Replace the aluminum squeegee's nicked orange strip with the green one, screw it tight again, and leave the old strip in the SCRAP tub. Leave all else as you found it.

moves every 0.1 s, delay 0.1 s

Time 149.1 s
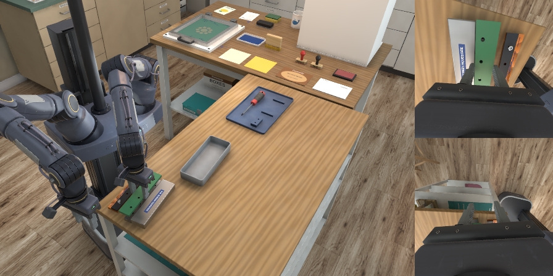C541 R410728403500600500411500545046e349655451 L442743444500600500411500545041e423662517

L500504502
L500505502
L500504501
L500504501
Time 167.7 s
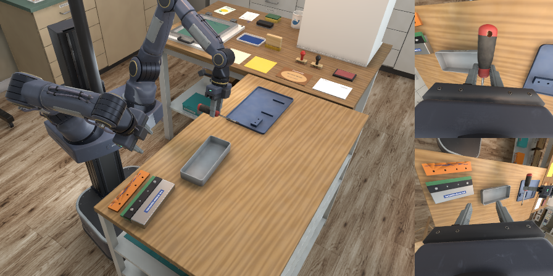C541 R453686449523586545539450577055e370645459 L504719521485594470549534580026e466626589

R500502503 L455490440491463523500
R500502503 L455491440492464525500e497500481
R500503503 L455491440493465527500
R500503503 L455492441495466529500
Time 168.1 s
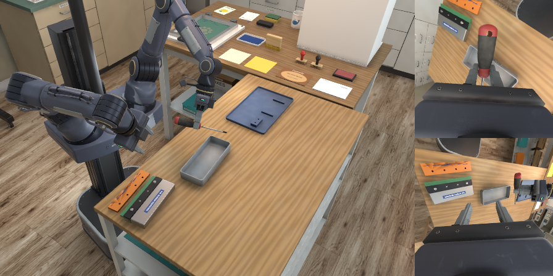C541 R453687450523586545539450577055e370644459 L485715497474583450490549587026e464625582

R500503502 L456493442496468530500
R500502503 L457494442496470532500
R500503503 L458496442496471534500
R500502503 L464497450498472535500
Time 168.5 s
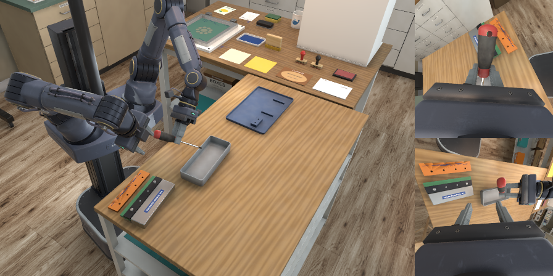C541 R453689451523586545539450577055e370644459 L467713473465567434436535569026e465628572

R500502502 L471499461499475535500
L483500476499481529500
L494500488499487521500
L499499496499493511500
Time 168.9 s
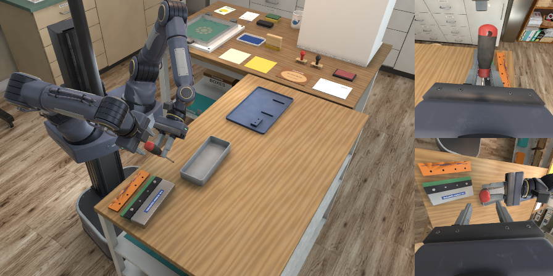C541 R453689451523586545539450577055e370644459 L458713462461552424412503547026e470632565

L500499500499497504500
hold
hold
hold
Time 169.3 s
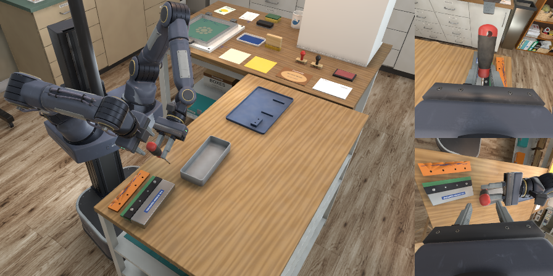C541 R453689451523586545539450577055e370644459 L459713461461550423411500545026e471632565

hold
R500499502 L500500501
hold
hold
L500499502
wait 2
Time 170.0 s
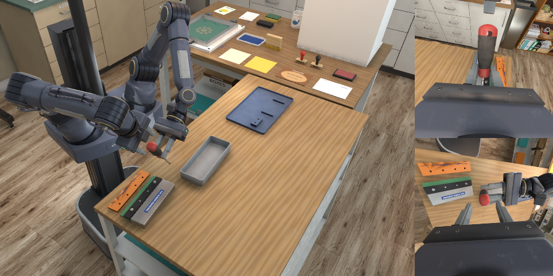C541 R454689451523586545539450577055e370644459 L459714461461550423411500545026e471633565

R500501503
R501504504
R503511508e498504496
R504519512
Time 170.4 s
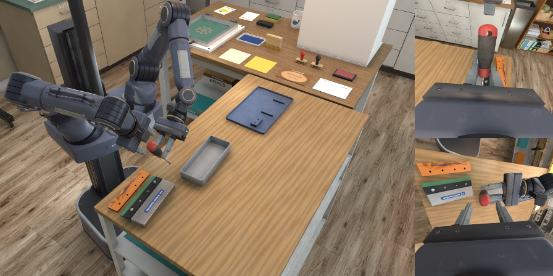C541 R454691452523586545539450577055e369645459 L459714462461550423411500545026e471632566

R506526516
R507530518
R507529518
R506525515
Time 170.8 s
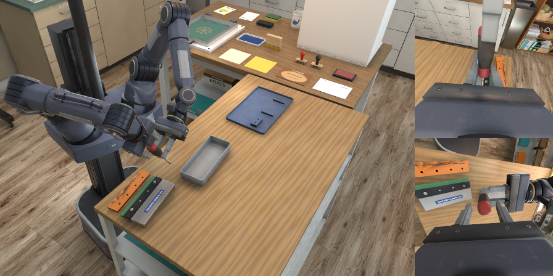C541 R456700458523586545539450577055e369646458 L459714462461550423411500545026e471632565

R504517510499501500500
R502509506
R500503503
hold
